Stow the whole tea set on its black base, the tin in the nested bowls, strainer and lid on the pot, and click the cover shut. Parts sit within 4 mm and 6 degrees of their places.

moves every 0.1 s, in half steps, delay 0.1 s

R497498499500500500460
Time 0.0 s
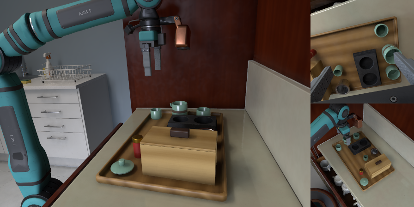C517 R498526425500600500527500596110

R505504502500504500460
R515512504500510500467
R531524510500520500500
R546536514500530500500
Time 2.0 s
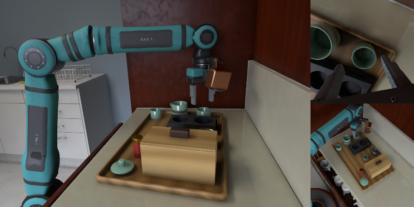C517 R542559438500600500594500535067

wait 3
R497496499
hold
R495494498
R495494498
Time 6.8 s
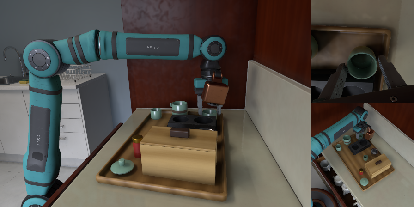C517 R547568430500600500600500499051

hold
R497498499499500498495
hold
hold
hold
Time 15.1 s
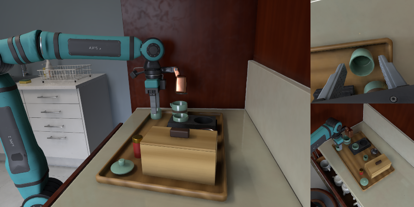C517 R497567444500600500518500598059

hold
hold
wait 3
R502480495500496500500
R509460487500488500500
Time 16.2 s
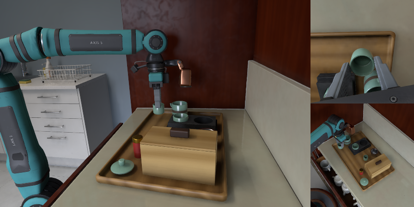C517 R501559439500600500503500600043

R571466410499424498500
R562480419499430498500
R548492436498444501500
R535500456498460501500
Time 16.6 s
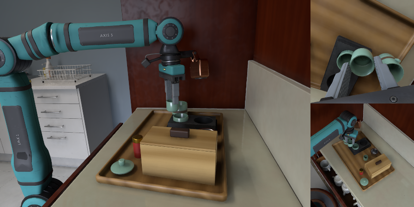C517 R514553424500600501459499591043

R520502476498478501500
hold
hold
hold
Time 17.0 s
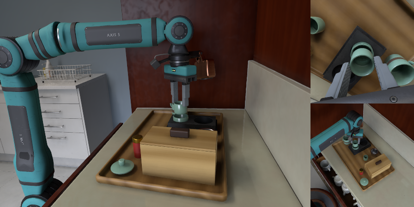C517 R519553419499600500444500583043

R497504499
R497510499
R497516499
R498518501501500497500
R498524501
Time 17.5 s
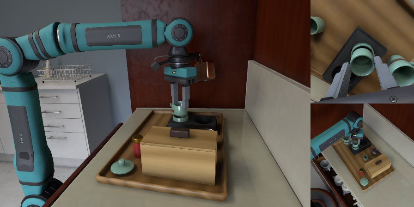C517 R519555418499600500444500583043

R498528501
R497532499500500500500
R497532499
R497524499
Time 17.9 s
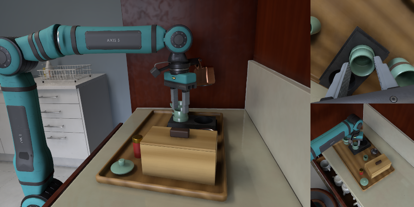C517 R519560419500600500444500583043

R497516499
hold
hold
hold
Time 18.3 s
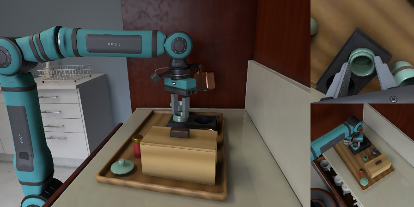C517 R519563418500600500444500583043

R498500501500500500511
hold
hold
hold
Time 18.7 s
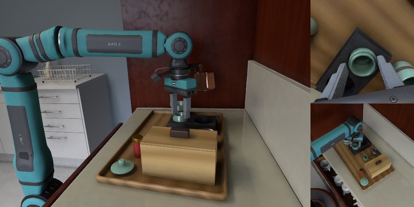C517 R519563418500600500444500583054

R498490496
R497476493
R494466472500498500496
R487466442500494500500
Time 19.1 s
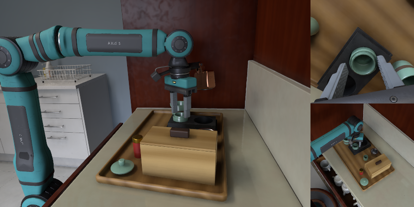C517 R519561418500600500444500583054

R484478413500492500500
R481488395500492500500
R482496394500492500500
R481500401500492500500
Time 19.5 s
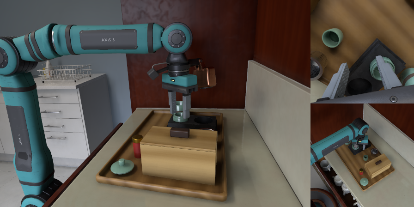C517 R516558403500600501440499580050

R484504417497492499500
R486506436497494499500
R491504460
R495502480
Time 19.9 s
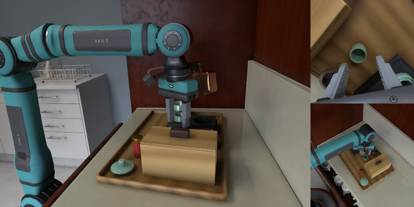C517 R514559390500600500437500577050

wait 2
R498498501500500500500
hold
R498504501
R498514501
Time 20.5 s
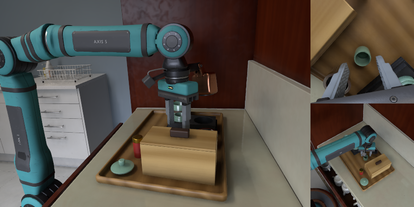C517 R514559388500600500436500577050

R498526501
R498534501
R498532501
R498522501
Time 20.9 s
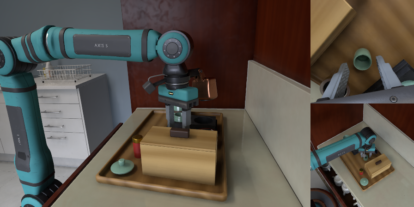C517 R514564388500600500436500577050

R498510501
hold
hold
R498498501500500500480
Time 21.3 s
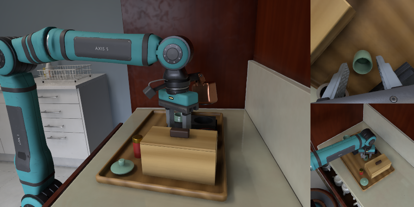C517 R514566388500600500436500577050

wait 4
R498498501500500500495
hold
hold
R498482505500498500500
R499466512500492500500
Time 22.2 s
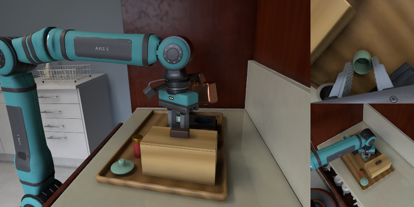C517 R514566388500600500436500577034

R503452530500480500500
R505448546500470500500
R508450560500460500500
R508454567500458500500
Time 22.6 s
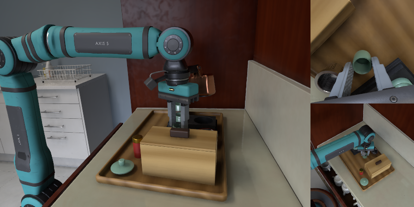C517 R514560392500600500430500571034

R509460568502456499500
R509466568502456499500
R509472568502456499500
R508478567500456500500
